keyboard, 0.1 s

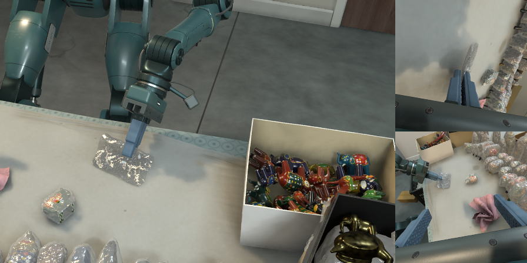R -430 497 727, 79 50 -36, -41 -1 -91, 110. L -92 674 706, -28 68 -68, -26 -73 -63, 3. Camera 699, 4 66 75, 100 -6 0

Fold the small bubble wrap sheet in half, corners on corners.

L> r2 z10
